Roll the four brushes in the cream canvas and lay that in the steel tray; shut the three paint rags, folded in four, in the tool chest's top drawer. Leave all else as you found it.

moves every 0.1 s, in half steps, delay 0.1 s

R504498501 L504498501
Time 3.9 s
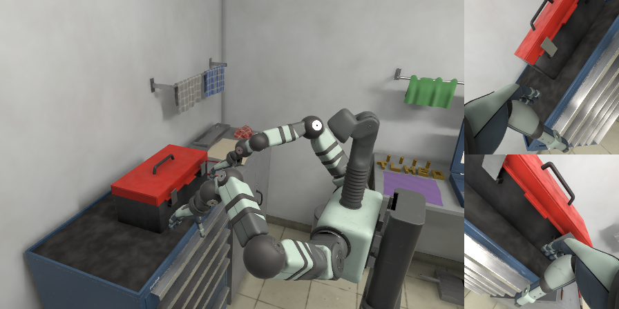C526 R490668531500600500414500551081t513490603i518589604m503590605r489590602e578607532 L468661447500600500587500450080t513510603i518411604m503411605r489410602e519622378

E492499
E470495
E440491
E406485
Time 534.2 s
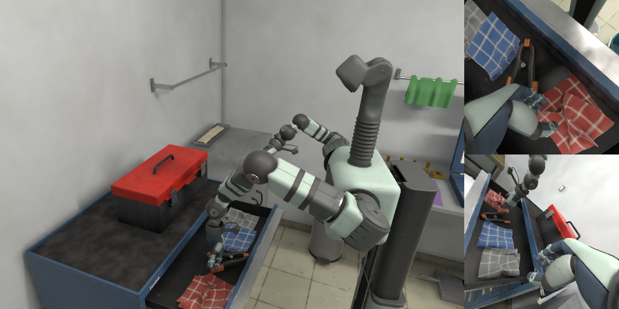C526 R533664548481598491412479458022t513522604i518557605m503556605r489557603e620643583 L486699447483571431485429431035t512485604i518437605m503436605r489436602e518596426

L495482483520474496500
L497484482520472498500
L497488482518472499500
L496492480518472501500
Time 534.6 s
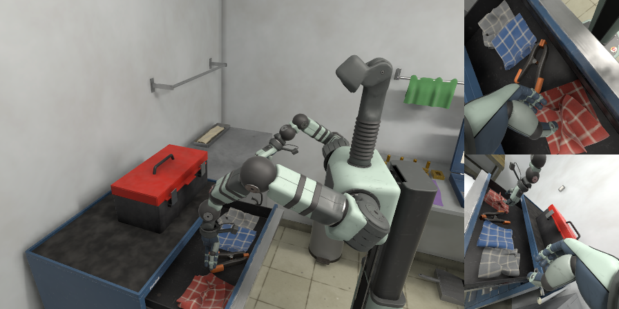C526 R533664549481598491412479458022t513522604i518557605m503556605r489557603e620643583 L486697445496579439497439421035t512485604i518437605m503436605r489436602e517595416

L496494478517472505500
L496494478518472507500
L496494478516472507500
L496496478515472505500
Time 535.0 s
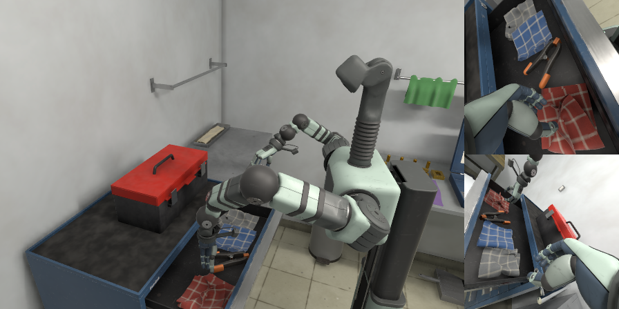C526 R533664548481598491412479458022t513522604i518557605m503556605r489557603e620643583 L484695440506587452519451415035t512485604i518437605m503436605r489436602e517594401

L496496478517472505500
L496496478518470507500
L496496478516470507500
L496496478516472507500e509514446
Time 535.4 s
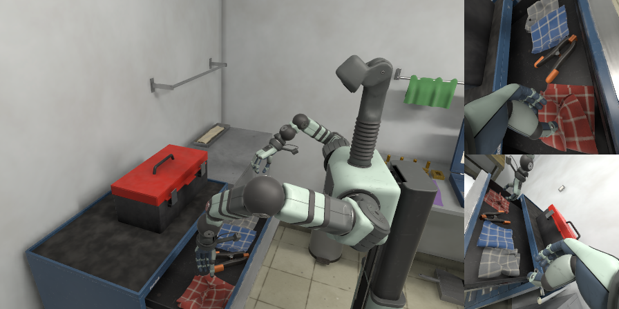C526 R533664549481598491412479458022t513522604i518557605m503556605r489557603e620643583 L484695437511592463537462415035t512485604i518437605m503436605r489436602e519595392

L496496478516472507500
L498498478517472505500
L498498478517472505500
L498498478516470507500
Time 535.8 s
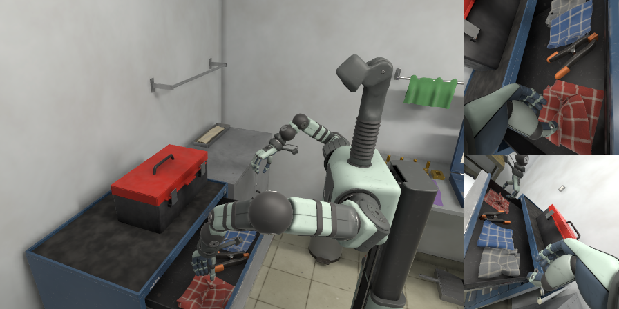C526 R533664548481598491412479458022t513522604i518557605m503556605r489557603e620643583 L483695433513596477556474422035t512485604i518437605m503436605r489436602e521597380

L496500478514470508500
L496504476510470508500
L496508476508470511500
L496510476508470511500
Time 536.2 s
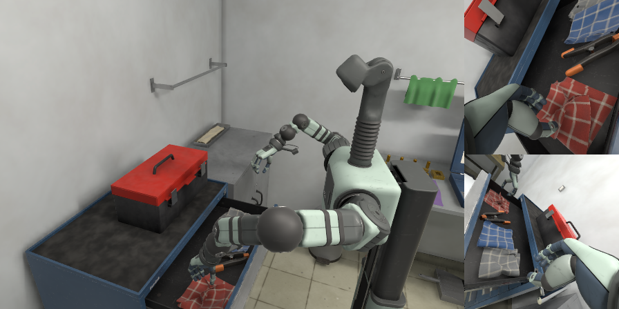C526 R533664548481598491412479458022t513522604i518557605m503556605r489557603e620643583 L481695429511599489574485434035t512485604i518437605m503436605r489436602e525600372

L498512476508470511500
L498512476506470511500
L496512476506470511500
L496510480506474509500
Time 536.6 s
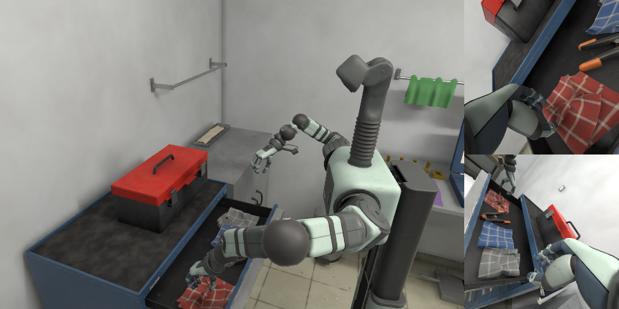C526 R533664548481598491412479458022t513522604i518557605m503556605r489557603e620643583 L480698424503600497589496455035t512485604i518437605m503436605r489436602e527604366

L499506486505482505500
hold
L502500498500498502500
hold
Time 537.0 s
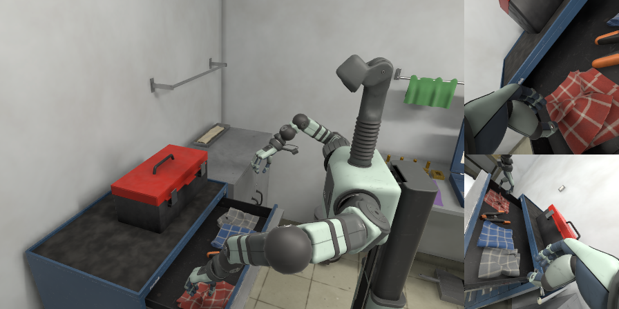C526 R533664548481598491412479458022t513522604i518557605m503556605r489557603e620643583 L479699422500600500594500465035t512485604i518437605m503436605r489436602e528605365

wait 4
L502498500
hold
hold
hold
L502506498
L500514498
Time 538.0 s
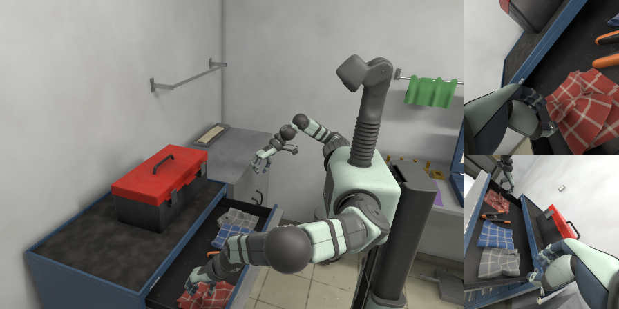C526 R533664548481598491412479458022t513522604i518557605m503556605r489557603e620643583 L479699422500600500594500465035t512485604i518437605m503436605r489436602e528605365

L500524498
L500530498
L502534498e491524504
L499532496e491526504
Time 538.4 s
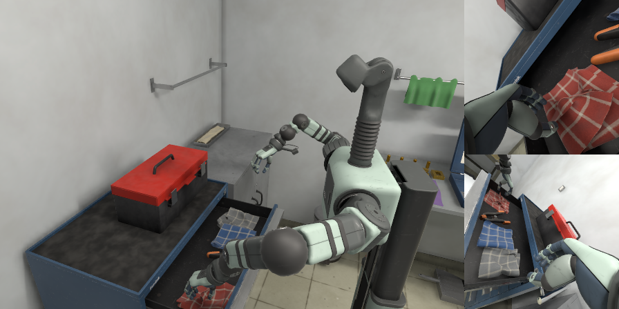C526 R533664548481598491412479458022t513522604i518557605m503556605r489557603e620643583 L479705422500600500594500465035t512485604i518437605m503436605r489436602e526609366

L499526496e492520503
L502518498e493514505
Le496508503
L502502500
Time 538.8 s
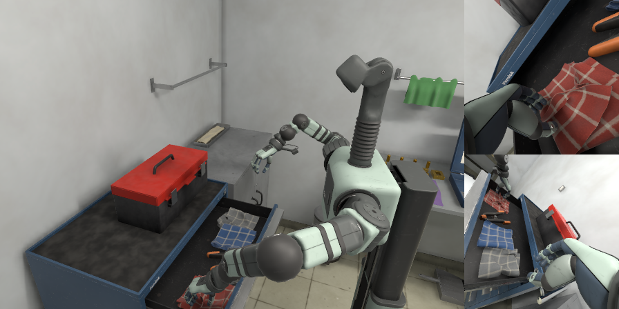C526 R533663548481598491412479458022t513522604i518557605m503556605r489557603e620643583 L479710421500600500594500465035t512485604i518437605m503436605r489436602e524612366

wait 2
Lt500498500i500502500m500502500r500502500
Lt500495500i500505500m500505500r500506500
Li500505500m500505500
Lt500496500i500505500m500505500r500506500
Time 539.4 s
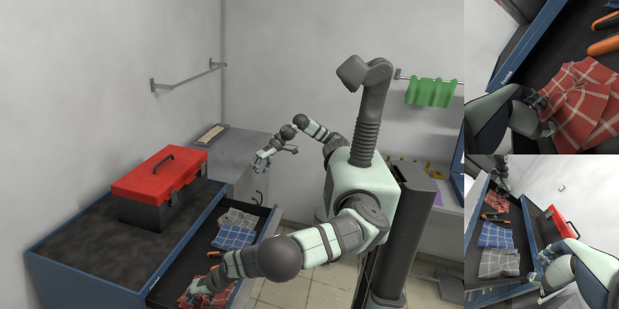C526 R533664548481598491412479458022t513522604i518557605m503556605r489557603e620643583 L479710421500600500594500465029t513482604i518440605m503439605r489439602e524612366

Lt500496500i500505500m500505500r500506500
Li500505500m500505500r500506500
Lt500496500i500505500m500506500r500506500
Lt500496500i500505500m500506500r500506500
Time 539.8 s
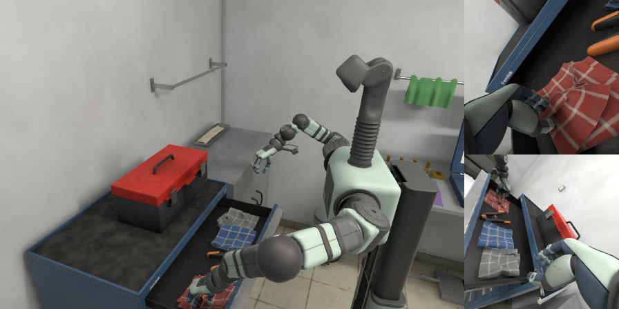C526 R533664548481598491412479458022t513522604i518557605m503556605r489557603e620643583 L479710421500600500594500465020t513478604i518445605m503445606r489446602e524612366

Lt500496500i500506500m500506500r500506500
Lt500496500i500506500m500506500r500506500
Lt500496500i500506500m500506500r500506500
Lt500496500i500506500m500506500r500505500
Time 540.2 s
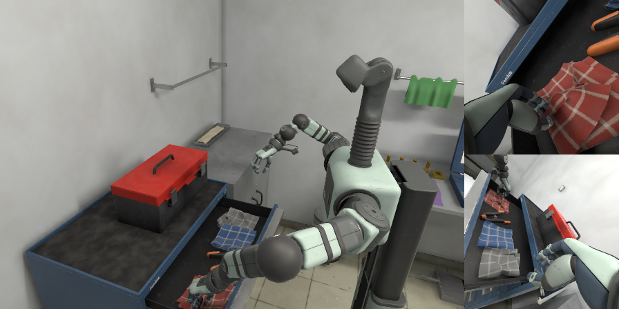C526 R533664548481598491412479458022t513522604i518557605m503556605r489557603e620643583 L479710421500600500594500465009t513474604i518452606m503452606r489453603e524612366

Lt500496500i500505499
Lt500495500i500507498m500506499r500505499
Lt500495500m500505499
Lt500494500
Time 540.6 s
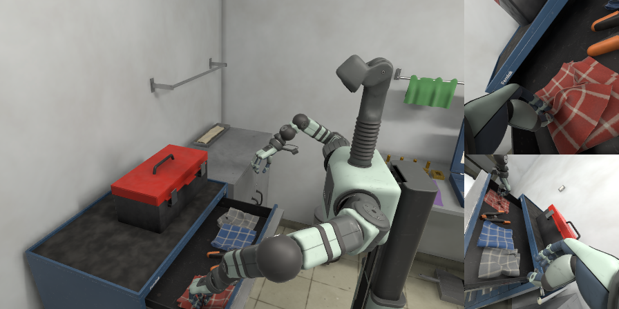C526 R533664548481598491412479458022t513522604i518557605m503556605r489557603e620643583 L479710421500600500594500465000t513470605i518457605m503458606r489458602e524612366

Lt500493500
Lt500493498i499503499
Lt501484494i498509497m501505498
Lt502477489i498514494m501508496
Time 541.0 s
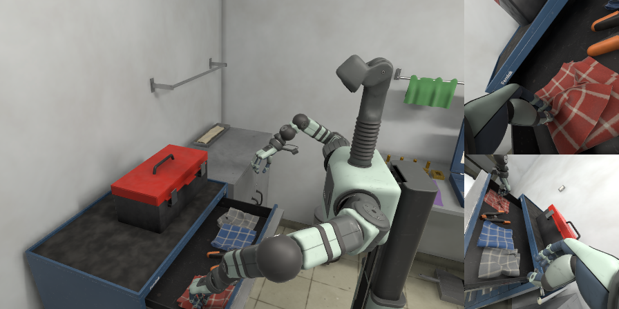C526 R533664548481598491412479458022t513522604i518557605m503556605r489557603e620643583 L479710421500600500594500465000t512468606i518457606m503460606r489461602e524612366

Lt503475488i498515493
Lt503476489
hold
hold
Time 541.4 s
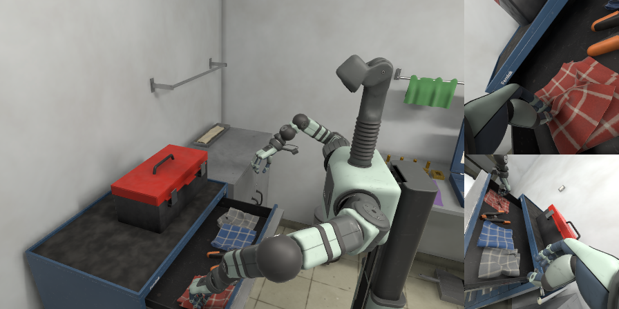C526 R533664548481598491412479458022t513522604i518557605m503556605r489557603e620643583 L479710421500600500594500465000t512467605i518458606m504461606r489461602e524612366

L500494502500506498500
L497488507497514496500
L494484509497520494500i497514494
L494482511497526492500
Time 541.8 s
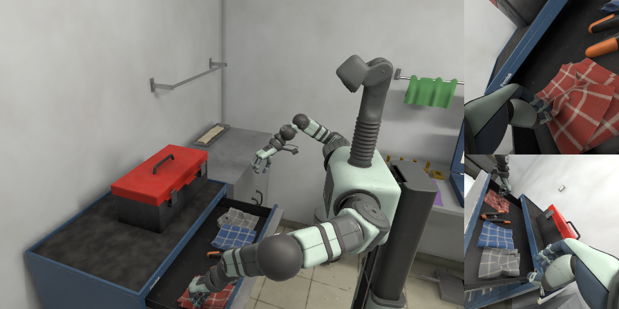C526 R533664548481598491412479458022t513522604i518557605m503556605r489557603e620643583 L478709422501600499592499460000t512467605i519458605m504461606r489461602e524611367

L494480513497530492500
L493480516495532495500
L493486518495532495500
L495490517495530495500
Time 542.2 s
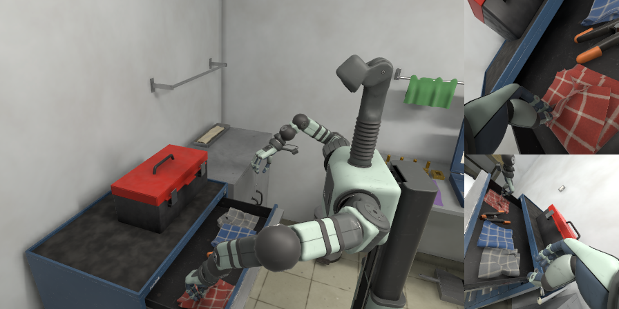C526 R533664548481598491412479458022t513522604i518557605m503556605r489557603e620643583 L476705425506600495579492439000t512467605i519459605m504461606r489461602e523607371

L495494519495530495500
L496496521493530495500
L496498521493530495500
L495498519493530495500
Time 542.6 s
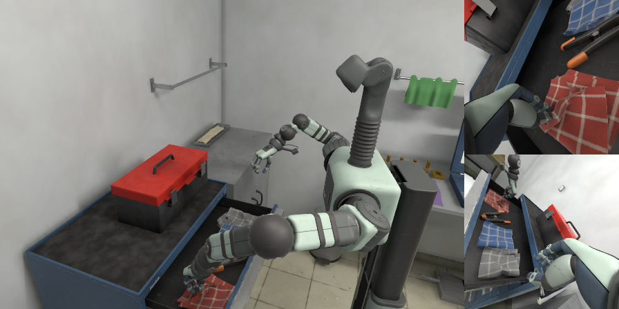C526 R533664548481598491412479458022t513522604i518557605m503556605r489557603e620643583 L475704429508599489565487425000t512467605i519460605m504461606r489461602e521605375

L495498519493530495500
L495498519493530495500
L498498521495530495500
L498500521493530497500
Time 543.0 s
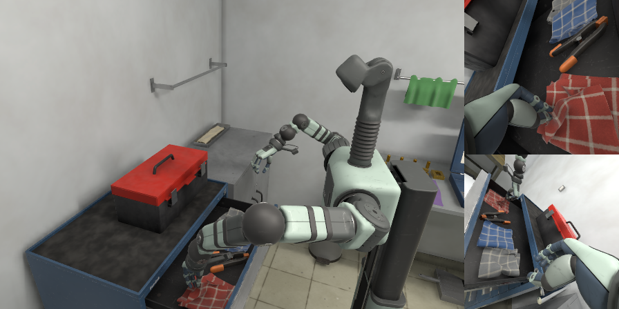C526 R533664548481598491412479458022t513522604i518557605m503556605r489557603e620643583 L474704434508598482546480414000t511466605i519460605m504461606r489461602e517604383

L498502521491530497500
L500504520491530497500e487510541
L502508520491530497500t504477490
L504510520490528500500
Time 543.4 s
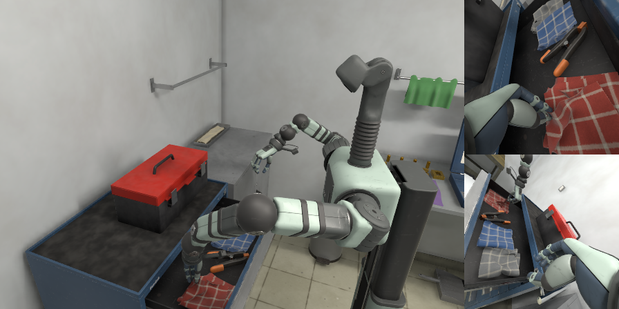C526 R533664549481598491412479458022t513522604i518557605m503556605r489557603e620643583 L473704438506597475525474407000t511466605i519460605m504461606r489461602e515605392

L504510520488528500500
L504510522488530500500
L504510522490530500500
L506510519489528498500
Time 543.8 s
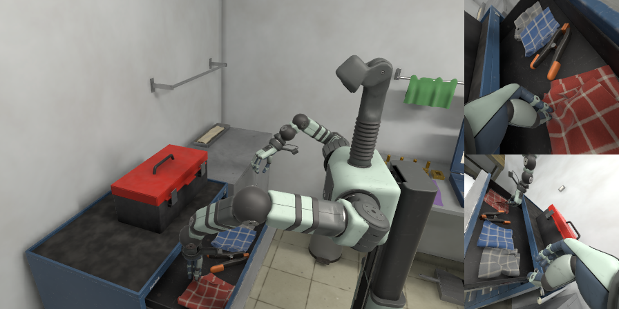C526 R533664548481598491412479458022t513522604i518557605m503556605r489557603e620643583 L473707443500594466504466406000t511466605i519460605m505461606r489461602e513606402

L505508515492522499500
L504506511494516501500
L503502504496510501500
hold
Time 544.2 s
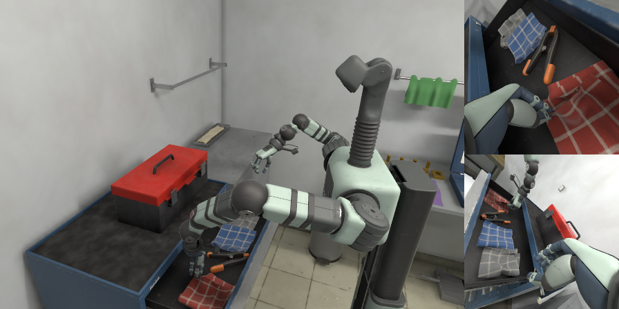C526 R533664549481598491412479458022t513522604i518557605m503556605r489557603e620643583 L473709447494592460488460409000t511466605i519460605m505461606r489461602e512607411

hold
hold
hold
L502500502
L505504503500502500500
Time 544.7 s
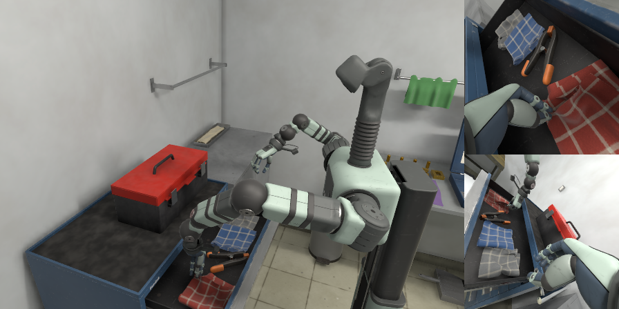C526 R533664548481598491412479458022t513522604i518557605m503556605r489557603e620643583 L473709447494591460486459410000t511466604i519460605m505461606r489461602e512607412

L505506507498504500500
L506506509496506501500
L508508509496506501500
L508508509498506500500
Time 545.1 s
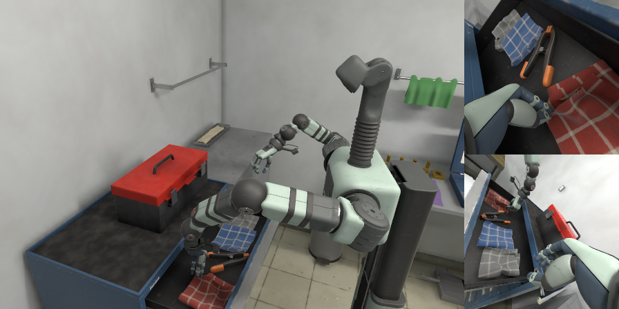C526 R533664549481598491412479458022t513522604i518557605m503556605r489557603e620643583 L474710449492590458483457411000t511465604i519460605m505461606r489461602e512608414

L507506507498506500500
L505504503
L504502501
hold
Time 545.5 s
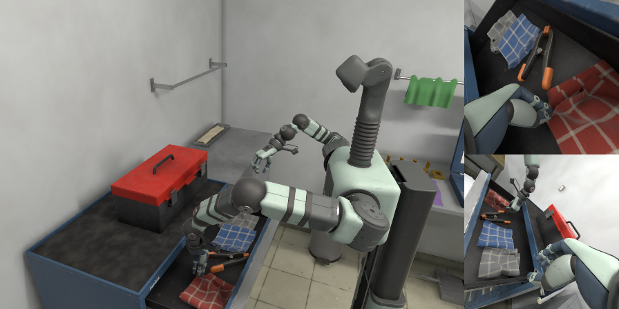C526 R533664549481598491412479458022t513522604i518557605m503556605r489557603e620643583 L475712451491590457481456412000t511465604i519460605m505461606r489461602e512609417

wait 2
Li497511495
Lt503485493i498506497m499503497r500497501
Lt502499498i500494500m499492499r500492500
L502498498t502511500i500487501m499482501r500487500
Lt502513501i500484500m500486500r500486500
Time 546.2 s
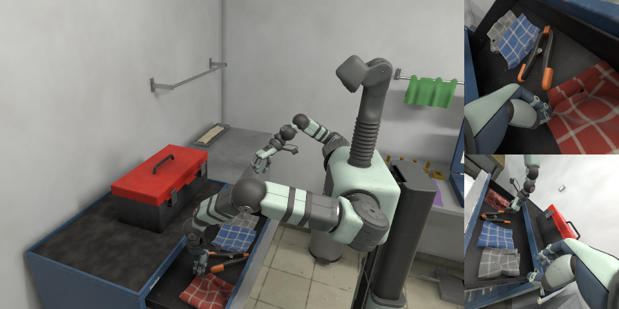C526 R533664549481598491412479458022t513522604i518557605m503556605r489557603e620643583 L475712451491590457481456412000t511465604i519459605m503458605r489458602e512609417

Lt502514501i498485500m500489500
Lt500506500i499493500m500496499r500494500
Li499498500m500499500
Lt500499500i500501500
